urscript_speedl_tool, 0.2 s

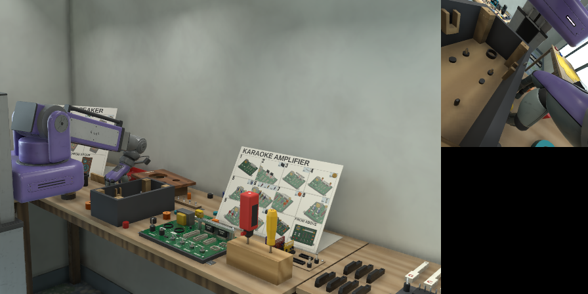R -398 615 1890, 0 100 0, -68 0 -73, 36, tips 15 22 122, 24 73 123, 6 73 123, -9 31 78, -18 32 70. Base. Camera 646, 1 21 98, 100 -3 0

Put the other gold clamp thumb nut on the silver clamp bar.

speedl(in_tool([0.001, 0.001, 0.052, 0.00, 0.00, 0.00]), a=5)
rq_move(157)
set_thumb([0.000, 0.000, 0.000])
set_index([0.000, 0.000, 0.000])
set_middle([0.000, 0.000, 0.000])
set_ring([0.000, 0.000, 0.000])
set_little([0.000, 0.000, 0.000])
set_base([0.000, 0.000, 0.00])
